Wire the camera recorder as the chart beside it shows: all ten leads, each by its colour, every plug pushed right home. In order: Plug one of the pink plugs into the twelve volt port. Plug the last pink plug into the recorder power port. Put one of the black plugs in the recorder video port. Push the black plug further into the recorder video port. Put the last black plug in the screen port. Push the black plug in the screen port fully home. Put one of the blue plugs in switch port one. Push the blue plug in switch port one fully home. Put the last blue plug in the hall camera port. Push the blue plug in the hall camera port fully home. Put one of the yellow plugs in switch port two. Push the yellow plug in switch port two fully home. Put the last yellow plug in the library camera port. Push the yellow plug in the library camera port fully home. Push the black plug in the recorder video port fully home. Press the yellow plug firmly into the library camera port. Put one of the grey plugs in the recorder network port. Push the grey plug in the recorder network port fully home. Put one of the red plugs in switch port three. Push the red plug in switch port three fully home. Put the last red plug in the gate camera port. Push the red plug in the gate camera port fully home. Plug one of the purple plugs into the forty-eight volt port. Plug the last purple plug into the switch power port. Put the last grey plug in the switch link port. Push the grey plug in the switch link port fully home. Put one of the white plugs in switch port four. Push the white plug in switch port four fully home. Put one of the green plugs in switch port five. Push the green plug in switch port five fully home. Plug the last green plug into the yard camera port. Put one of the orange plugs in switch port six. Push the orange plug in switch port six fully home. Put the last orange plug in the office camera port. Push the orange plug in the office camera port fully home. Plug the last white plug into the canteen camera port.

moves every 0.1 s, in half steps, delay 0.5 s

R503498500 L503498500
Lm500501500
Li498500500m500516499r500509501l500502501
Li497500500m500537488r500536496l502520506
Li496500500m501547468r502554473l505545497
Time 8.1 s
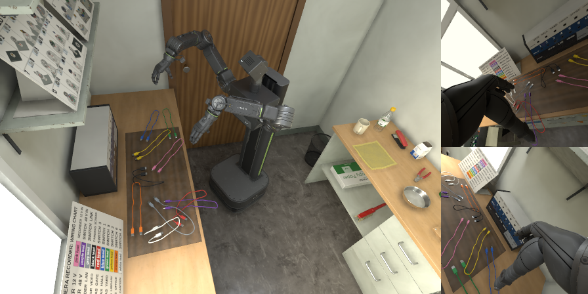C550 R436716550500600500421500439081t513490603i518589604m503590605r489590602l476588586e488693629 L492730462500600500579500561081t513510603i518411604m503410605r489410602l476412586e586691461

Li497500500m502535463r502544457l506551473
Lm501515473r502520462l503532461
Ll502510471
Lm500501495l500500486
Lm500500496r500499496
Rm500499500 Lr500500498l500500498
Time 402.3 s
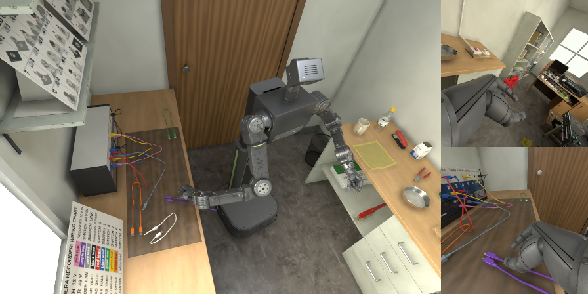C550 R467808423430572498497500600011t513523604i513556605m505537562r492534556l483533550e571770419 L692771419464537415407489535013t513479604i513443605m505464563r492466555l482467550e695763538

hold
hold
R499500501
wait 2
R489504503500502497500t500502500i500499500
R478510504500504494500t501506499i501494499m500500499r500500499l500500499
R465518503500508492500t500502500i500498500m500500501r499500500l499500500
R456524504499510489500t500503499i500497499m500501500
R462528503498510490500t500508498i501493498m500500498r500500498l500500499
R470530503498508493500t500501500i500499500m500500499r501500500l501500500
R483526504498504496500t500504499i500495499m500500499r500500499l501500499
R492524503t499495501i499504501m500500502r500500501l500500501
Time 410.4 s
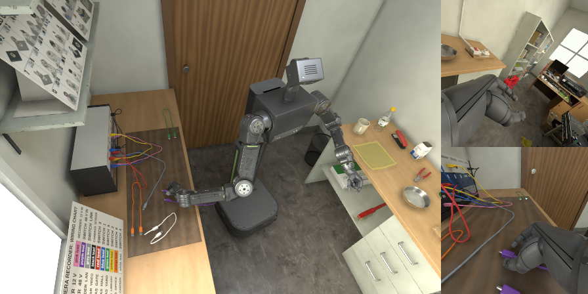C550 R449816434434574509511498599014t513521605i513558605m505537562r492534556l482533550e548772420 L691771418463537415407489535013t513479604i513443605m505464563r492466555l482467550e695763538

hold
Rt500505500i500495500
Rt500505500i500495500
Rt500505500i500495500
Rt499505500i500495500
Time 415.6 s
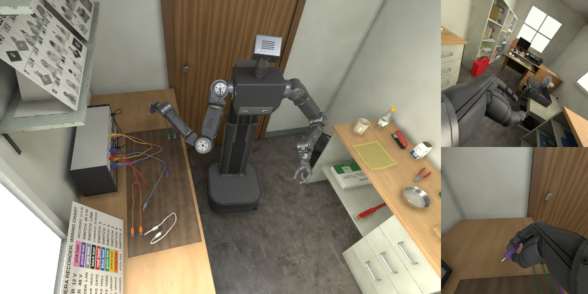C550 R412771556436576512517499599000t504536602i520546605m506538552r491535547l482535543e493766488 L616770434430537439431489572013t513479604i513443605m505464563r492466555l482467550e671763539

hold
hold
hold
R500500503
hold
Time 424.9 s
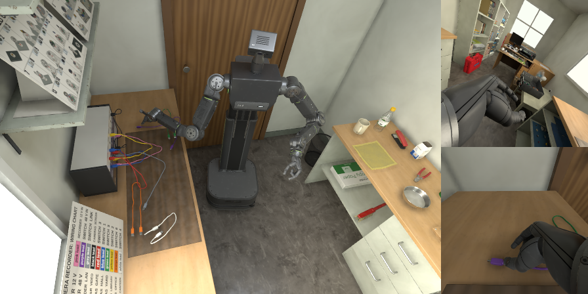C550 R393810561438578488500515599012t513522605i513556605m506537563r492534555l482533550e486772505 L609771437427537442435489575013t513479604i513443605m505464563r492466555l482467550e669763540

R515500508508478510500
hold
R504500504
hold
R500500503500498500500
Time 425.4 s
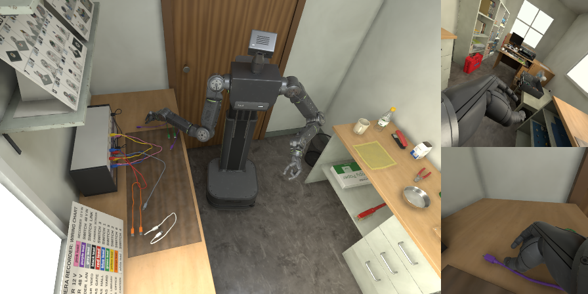C550 R397810562435574480474504597012t513522605i513556605m506537563r492534555l482533550e498780514 L609771437427537442435489575013t513479604i513443605m505464563r492466555l482467550e669763540

hold
hold
hold
R490502496500504500500t500498500i500502500
R480504490501510501500
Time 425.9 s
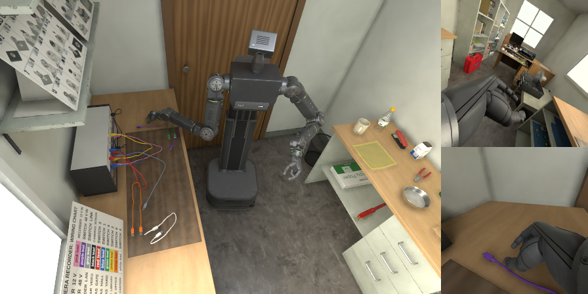C550 R399810563435572477467500595012t513522605i513556605m506537563r492534555l482533550e504783520 L609771437427537442435489575013t513479604i513443605m505464563r492466555l482467550e669763540

R462510479501520501500e450474445
R449516473503526500500
R443522470503528500500
R448524474503524500500
R461528481501516501500
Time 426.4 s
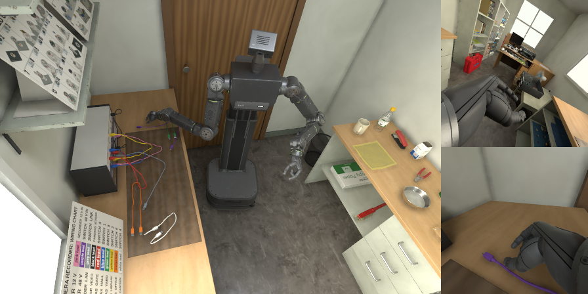C550 R398810563434572478468500595013t513522605i513557605m506537563r492534555l482533550e504783521 L609771437427537442435489575013t513479604i513443605m505464563r492466555l482467550e669763540

R472528489
R486526495
R491518498
R496510502
hold
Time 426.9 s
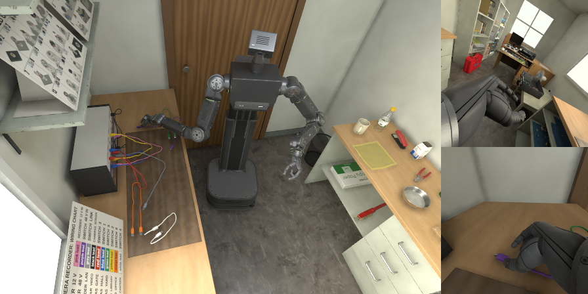C550 R388814558431572490483498599014t513521605i513558605m506537563r492534555l482533550e491776508 L609771437427537443435489575013t513479604i513443605m505464563r492466555l482467550e669763540

hold
Rt500504500i500497500
R501500501t500506500i500495500
Rt500506500i500495500
Rt500505500i500495500
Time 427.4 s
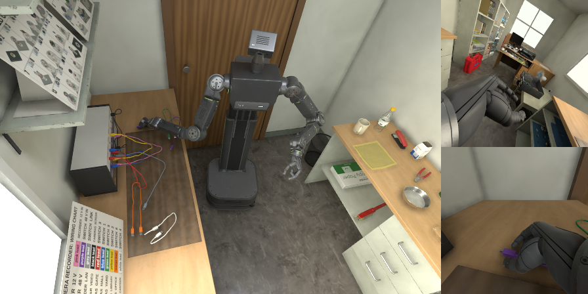C550 R385818557431572492486498599014t513521605i513558605m506537563r492534555l482533550e485773506 L609771437427537442435489575013t513479604i513443605m505464563r492466555l482467550e669763540

Rt499505500i500495500
Rt500505500i501495500
hold
Rt501504498i501495498m500500499
Rt501509496i501490496m500500497r500500498l500500498
Rt501512495i502488495
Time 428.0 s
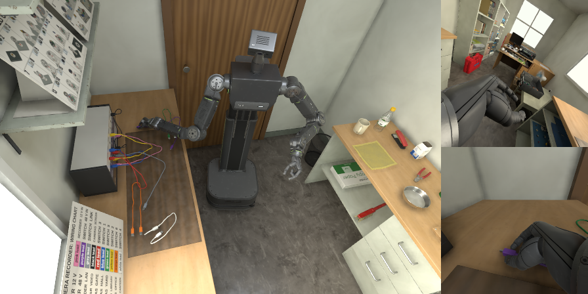C550 R385818557431572492486498599006t513527605i513553605m506537563r492534555l482533550e485773506 L609771437427537442435489575013t513479604i513443605m505464563r492466555l482467550e669763540

Rm500500497r500500497l501500498
Rm500500497l501501498
Ri501489496r500500498
Rm500500497r500500498l500500498
hold
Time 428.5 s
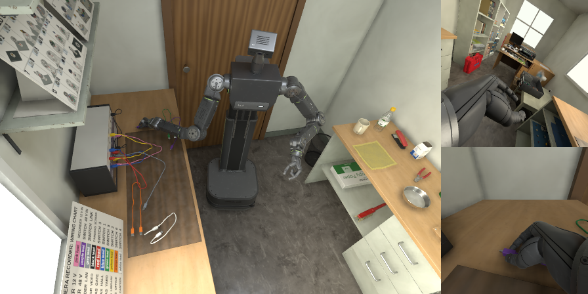C550 R385818557431572491486498599002t513529604i513549605m506537561r492534554l482533549e486773506 L609771437427537442435489575013t513479604i513443605m505464563r492466555l482467550e669763540

Rm500500497r500500498l500500498
hold
R500496503t502517494i503484494m500500498r500500498l500501498
R500490503500498497500t502518493i503483493m500501498r500501498
R497480500498494496500i503482493
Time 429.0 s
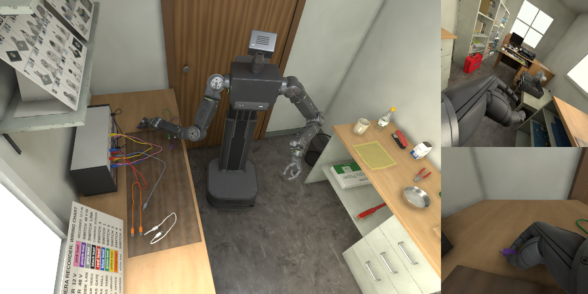C550 R385818557431572491486498599001t513530604i513549605m506537557r492534552l482533546e485773506 L609771437427537442435489575013t513479604i513443605m505464563r492466555l482467550e669763540

R493468493500490494500i503482492r500501499l500501499
R483460482498488493500t503518493r500501499
R473456467500488494500
R464458457500490494500r500501499
R456460450500492494500
R452468449500492494500
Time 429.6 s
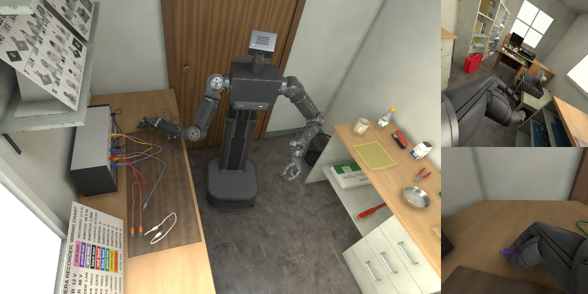C550 R385816557432573490484498599001t513530604i513549605m506538553r492535548l482534544e486773507 L609771437427537442435489575013t513479604i513443605m505464563r492466555l482467550e669763540

R449474452t506518493
R450484457
R451492461
R459496468
R468498476
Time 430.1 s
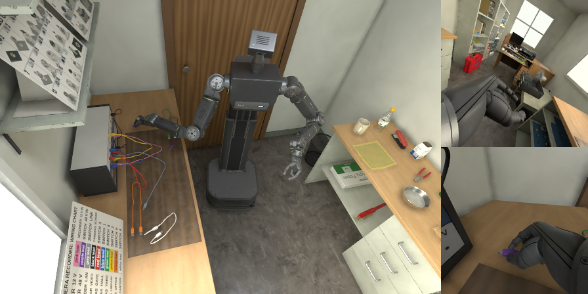C550 R379808549436576486477499597000t512530604i517548605m506538553r492536547l482535543e481770504 L609771437427537442435489575013t513479604i513443605m505464563r492466555l482467550e669763540

R481500485
R490500493t506519493
hold
hold
hold
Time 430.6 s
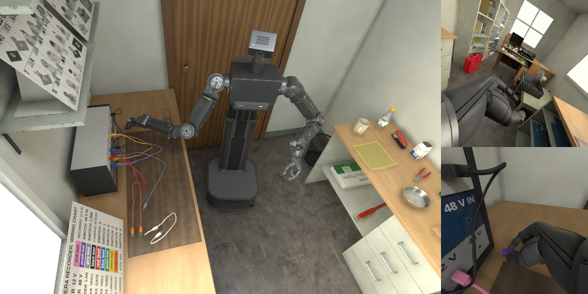C550 R370806542438577485475500597001t513530604i517548605m506538553r492536547l482535543e475765503 L609771437427537442435489575013t513479604i513443605m505464563r492466555l482467550e669763540

hold
Rt506519492i500482492
hold
Ri502483493
Rt500518492i503484493
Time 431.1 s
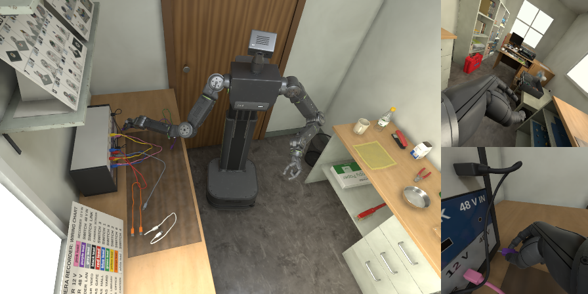C550 R367806539437576484475500597001t514530604i517549605m506538553r492536547l482535543e473764503 L609771437427537442435489575013t513479604i513443605m505464563r492466555l482467550e669763540

hold
Rt498518493i498480491
Rt499516493i503482492
hold
Rt498516493
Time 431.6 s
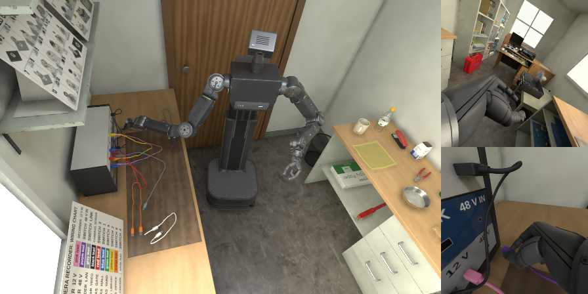C550 R367806539437576484475500597001t520530604i518549606m506538553r492536547l482535543e473764503 L609771437427537442435489575013t513479604i513443605m505464563r492466555l482467550e669763540

R499498501499496499500
R496498502500490497500
R489498501500482494500t497517494
R483498501502476491500
R479498500502474491500
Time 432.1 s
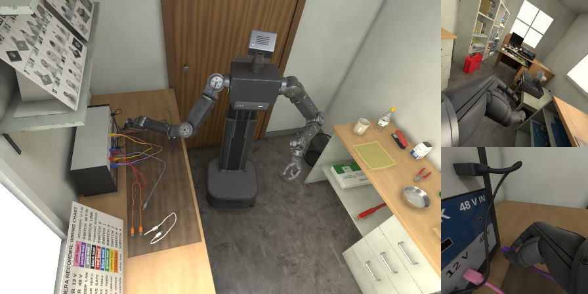C550 R367806539437576484475500597000t519531604i513549605m506538553r492536547l482535543e473764503 L609771437427537442435489575013t513479604i513443605m505464563r492466555l482467550e669763540

R479498500502476491500
R483498501501482496500
R489498501500490497500
R494498500
hold
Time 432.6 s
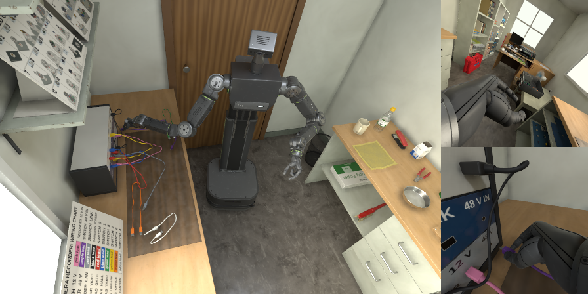C550 R365806539442579479466500594001t517530604i513549605m506538553r492536547l482535543e471765507 L609771437427537442435489575013t513479604i513443605m505464563r492466555l482467550e669763540

Rt498518492
hold
hold
hold
Rt502518493i503482492
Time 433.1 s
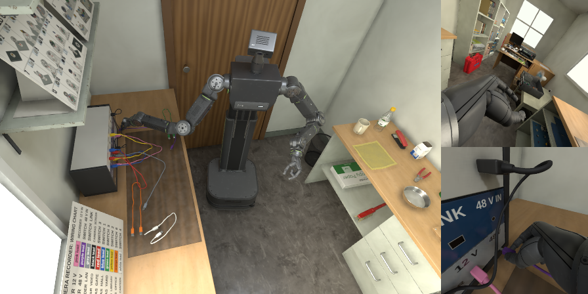C550 R363806538447580474457501590001t516530604i513549605m506538553r492536547l482535543e469766509 L609771437427537442435489575013t513479604i513443605m505464563r492466555l482467550e669763540

hold
hold
Rt505517494i498482492
Rt508516494
hold
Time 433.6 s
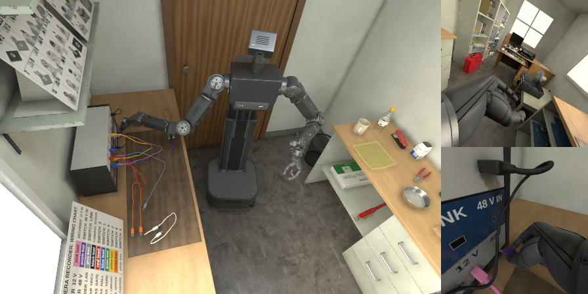C550 R362806538447580474457501590001t512530604i514549605m506538553r492536547l482535543e469766509 L609771437427537442435489575013t513479604i513443605m505464563r492466555l482467550e669763540

Rt510517493
hold
Rt504518493i502482492
hold
Rt499518493
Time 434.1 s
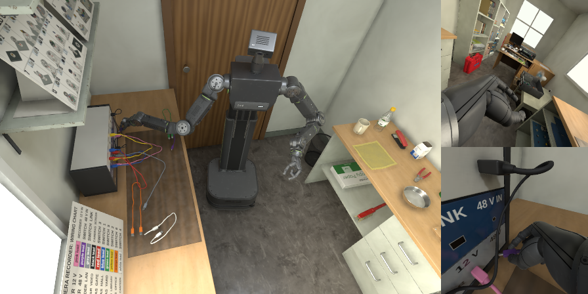C550 R362806538447580474457501590000t509531604i516549605m506538553r492536547l482535543e469766509 L609771437427537442435489575013t513479604i513443605m505464563r492466555l482467550e669763540

hold
hold
hold
hold
hold
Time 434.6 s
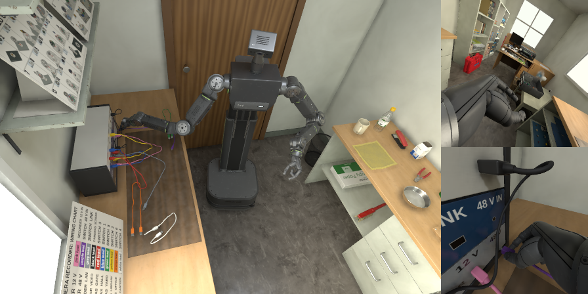C550 R362806538447580474457501590001t517530604i516549605m506538553r492536547l482535543e469766509 L609771437427537442435489575013t513479604i513443605m505464563r492466555l482467550e669763540

R499498501501506499500
R494500500501510499500
R492498500501510499500
R492498500
R492498500
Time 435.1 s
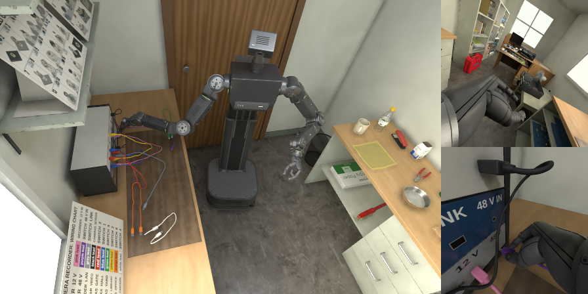C550 R362806538447580474457501590001t515530604i516549605m506538553r492536547l482535543e469766509 L609771437427537442435489575013t513479604i513443605m505464563r492466555l482467550e669763540

R493500499
R493498499t504518493
R496498499
R496498499
hold
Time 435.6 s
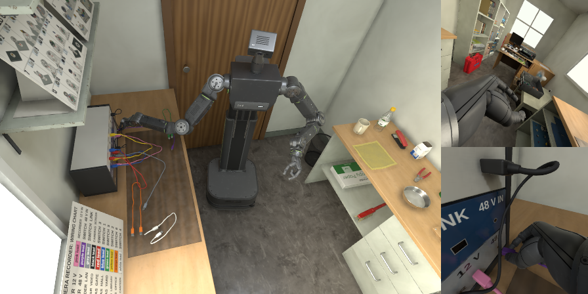C550 R361806538446581477462500592001t514530604i516549605m506538553r492536547l482535543e467764509 L609771437427537442435489575013t513479604i513443605m505464563r492466555l482467550e669763540

hold
hold
hold
R504500501
R510498504500502500500
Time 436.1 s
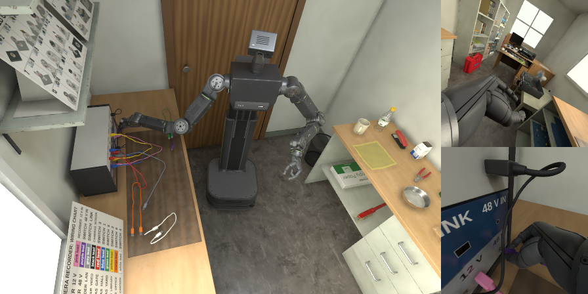C550 R360806538446581478462500592001t514530604i516549605m506538553r492536547l482535543e466763509 L609771437427537442435489575013t513479604i513443605m505464563r492466555l482467550e669763540

R511500502500514506500
R513498501499526510500
R510498498498524511500
hold
hold
hold
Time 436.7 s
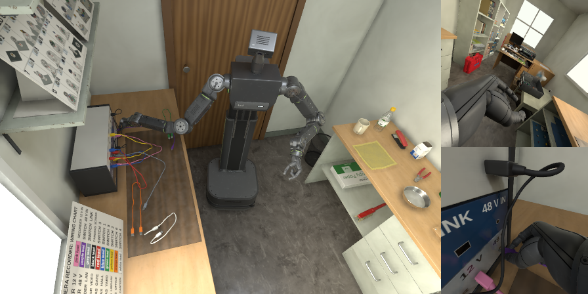C550 R361806538446581478462500593001t515530604i516549605m506538553r492536547l482535543e467763508 L609771437427537442435489575013t513479604i513443605m505464563r492466555l482467550e669763540

hold
hold
hold
R502502504498500509500
R503504506495498514500
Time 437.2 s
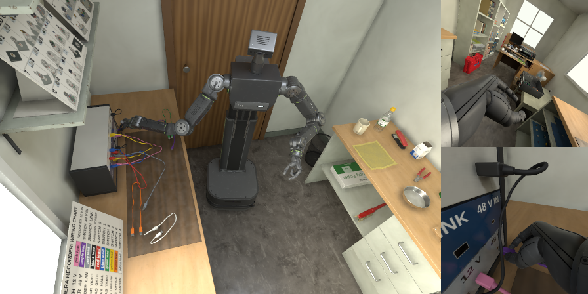C550 R362806538439578484473499596001t516530604i516549605m506538553r492536547l482535543e468763506 L609771437427537442435489575013t513479604i513443605m505464563r492466555l482467550e669763540

R502504504495498514500
R500500503
R496498502499500504500
R494498500
R493498499
R493498499
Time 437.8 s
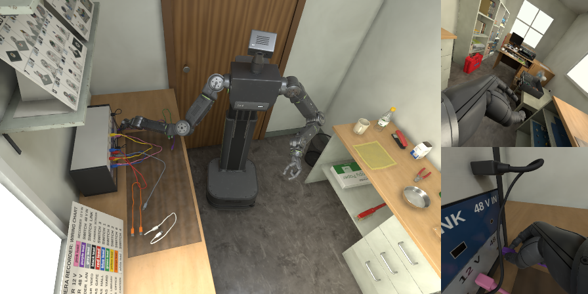C550 R362807538436574482473500596001t516530604i516549605m506538553r492536547l482535543e469764507 L609771437427537442435489575013t513479604i513443605m505464563r492466555l482467550e669763540

R493498499
R494498497
hold
hold
hold
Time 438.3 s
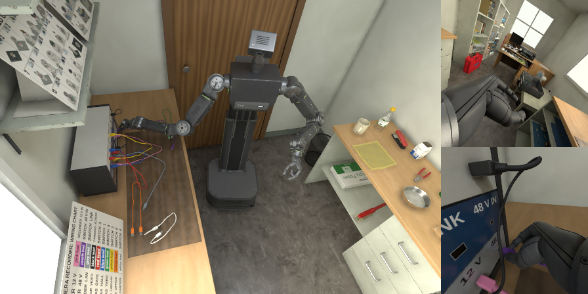C550 R361807538434573482473499596001t516530604i516549605m506538553r492536547l482535543e469764507 L609771437427537442435489575013t513479604i513443605m505464563r492466555l482467550e669763540

hold
hold
R493500502t504523490i502476488
R492500500t505524489i503475487
R490500499
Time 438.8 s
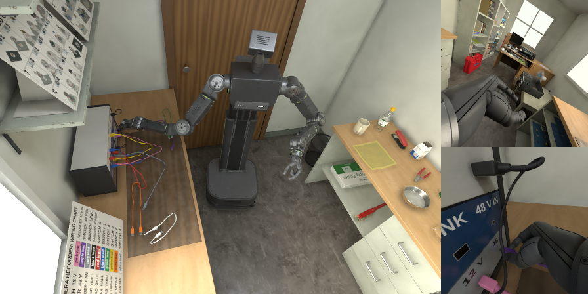C550 R360807538434573482473499596001t515530604i516549605m506538553r492536547l482535543e468764507 L609771437427537442435489575013t513479604i513443605m505464563r492466555l482467550e669763540

R489502498i505477488
R486502498
R486502498
R484502497t504525488
R484504494
R483504495
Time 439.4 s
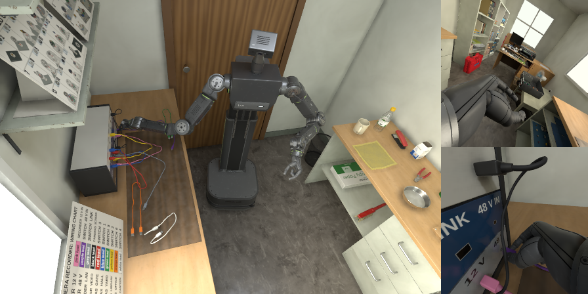C550 R360807537434573482473499596000t516530604i513548605m506538553r492536547l482535543e468763508 L609771437427537442435489575013t513479604i513443605m505464563r492466555l482467550e669763540

R481504497t504523489i505476488
hold
hold
hold
hold
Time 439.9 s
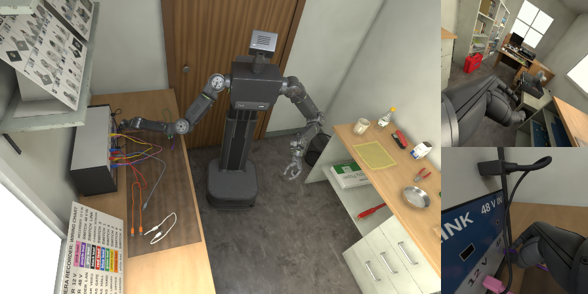C550 R359807537434573482473500596000t515531604i513549605m506538553r492536547l482535543e466763508 L610771437427537442435489575013t513479604i513443605m505464563r492466555l482467550e669763540

hold
R499502501
R507500504
R504500504
Rt502517493i503481492
Rt500506498i501493498
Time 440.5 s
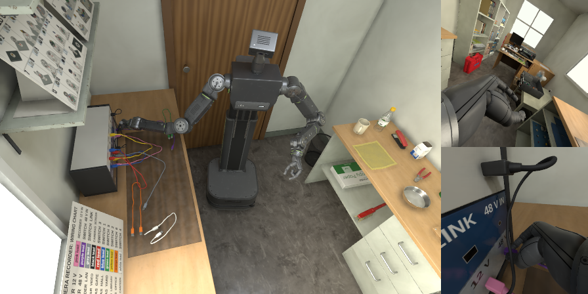C550 R358807537434573482473499596000t514531604i513550605m506538553r492536547l482535543e465763509 L610771437427537442435489575013t513479604i513443605m505464563r492466555l482467550e669763540

R499498501t499500500i498500500
Rt498499500i495501500
Rt499499500i498502500
Rt500498499i499502499
Rt500495500i500504499m500500501r500499501l500500501
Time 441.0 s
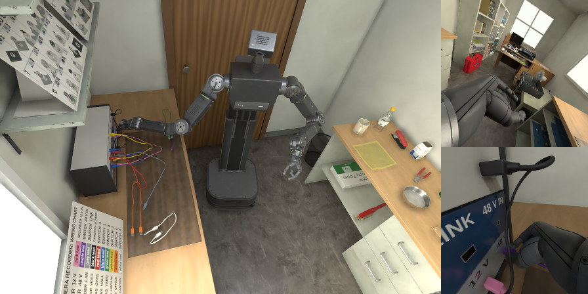C550 R358807537434573482473500596000t516531604i518550606m506538553r492536547l482535543e467763508 L609771437427537442435489575013t513479604i513443605m505464563r492466555l482467550e669763540

Rt499494500m500501503r500498503l501498502
Rm500499504r500499505l500498504
Rm500498506r500499504l500499503
R503498503t499499500m500499504l500500502
R506494503m499501503r500500502l500500503
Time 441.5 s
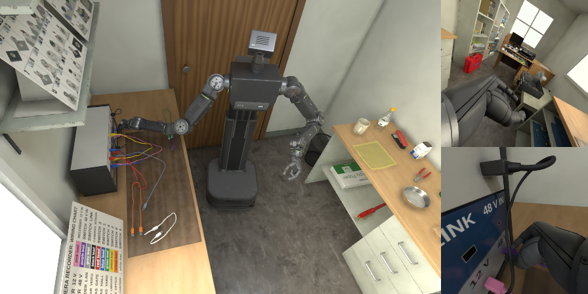C550 R358807537434573482473499596005t515528604i513553605m506538553r492536547l482535543e466763508 L609771437427537442435489575013t513479604i513443605m505464563r492466555l482467550e669763540

R513488504m499500502r500500502l500500502
R523476507m500500502
R536462511r500500502l501500501
R553448516m500500502l501500501
R566438519
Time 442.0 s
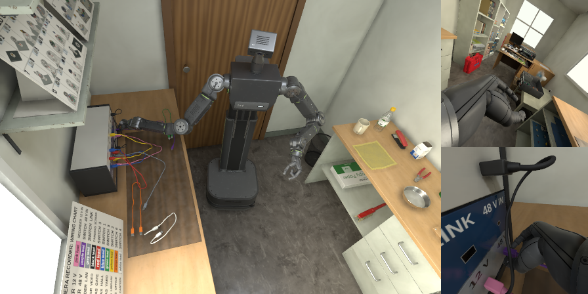C550 R358807537434573482473499596011t513523604i513556605m506537559r492534552l482533547e467763508 L609771437427537442435489575013t513479604i513443605m505464563r492466555l482467550e669763540

R570434520l500500501
R569436519
R558446517
R545460513
R527476508
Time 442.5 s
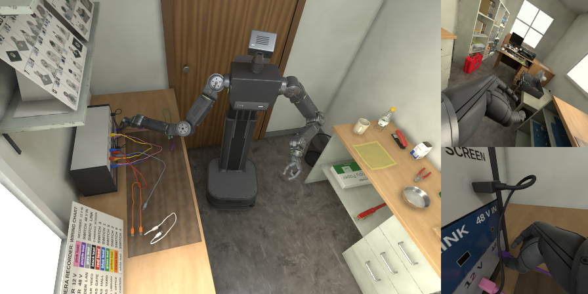C550 R363802538434573482473500596011t513523604i513556605m505537561r492534555l482533549e471764504 L609771437427537442435489575013t513479604i513443605m505464563r492466555l482467550e669763540

hold
hold
R500498503
hold
hold
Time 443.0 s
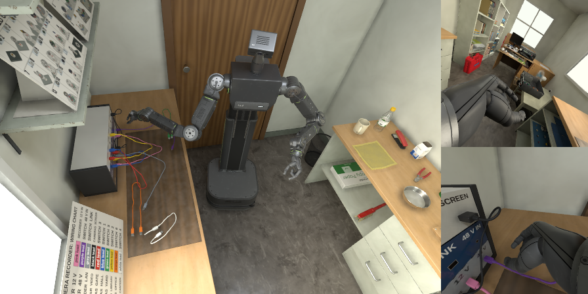C550 R376790542434573482473500596011t513523604i513556605m505537562r492534555l482533550e481765498 L609771437427537442435489575013t513479604i513443605m505464563r492466555l482467550e669763540

hold
R512490505
R522478509
R540456512
R556436515
R563416514500498500500
R566406508500494500500
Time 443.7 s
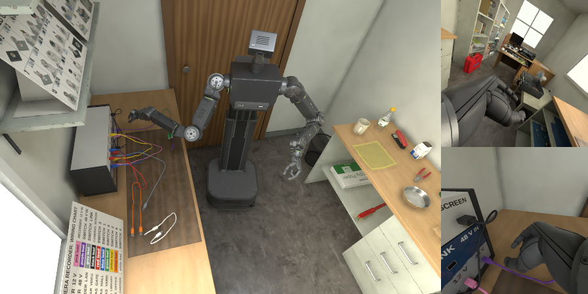C550 R377789542434573482473499596011t513523604i513556605m505537562r492534555l482533550e481765498 L609771437427537442435489575013t513479604i513443605m505464563r492466555l482467550e669763540

R561416493500486500500
R558436474500476500500e537510498
R554464455500464500500e550522507
R552486439499454501500
R552502431499448501500
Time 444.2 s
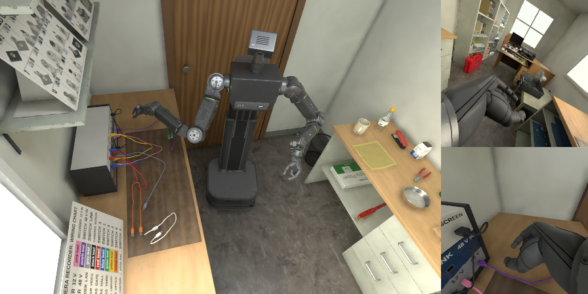C550 R387776544434573481472499596011t513523604i513556605m505537562r492534555l482533550e487765495 L609771437427537442435489575013t513479604i513443605m505464563r492466555l482467550e669763540

R550508427499446501500
R550510427500446500500
R551510425499446499500e555518514
R550510424499446499500e546500493
R550510424499446499500e540484474
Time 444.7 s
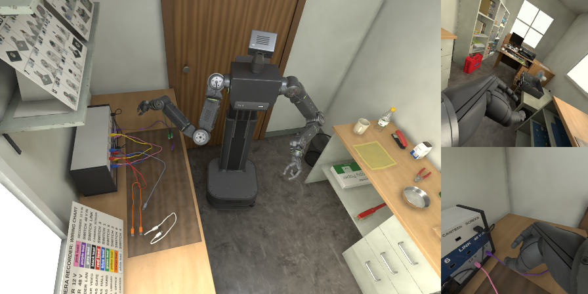C550 R397768536439573469454499589011t513523604i513556605m505537562r492534555l482533550e493767495 L609771437427537442435489575013t513479604i513443605m505464563r492466555l482467550e669763540

R547510427499448499500e531472463
R543510431497452500500e525468460
R534508444497460500500e518472465
R525506460499472501500e511478475
R514502478500482500500e505486486
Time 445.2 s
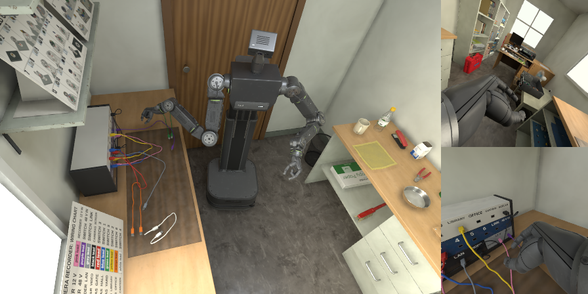C550 R409770519456573448423499564011t513523604i513556605m505537562r492534555l482533550e507771497 L609771437427537442435489575013t513479604i513443605m505464563r492466555l482467550e669763540

hold
hold
hold
hold
hold
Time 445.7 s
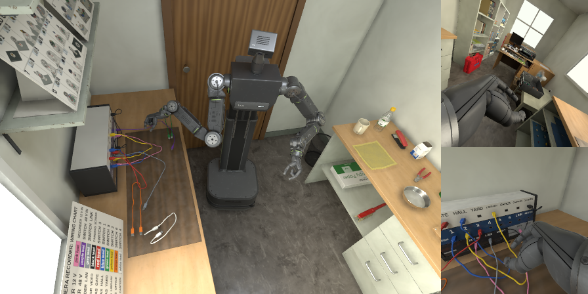C550 R416772508470572438409499542011t513523604i513556605m505537562r492534555l482533550e511766491 L609771437427537442435489575013t513479604i513443605m505464563r492466555l482467550e669763540

hold
R499500501
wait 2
R497500503 B501503496
B506513486
B512527472
B518540459
B522549449
B525554443
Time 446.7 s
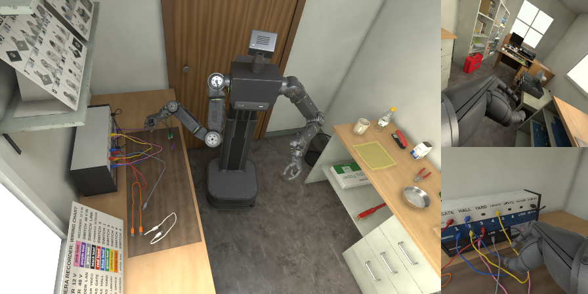C550 R416772507472573437409500541011t513523604i513556605m505537562r492534555l482533550e511765490 L609771437427537442435489575013t513479604i513443605m505464563r492466555l482467550e669763540

B525554443
R496502502 B523549448
B518540458
B513528470
B506514485
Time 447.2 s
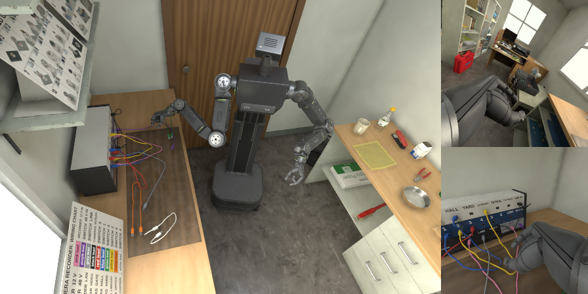C550 R429772519464573442415499552011t513523604i513556605m505537562r492534555l482533550e521765489 L611771423420537453445489583013t513479604i513443605m505464563r492466555l482467550e686763514

hold
hold
hold
hold
hold
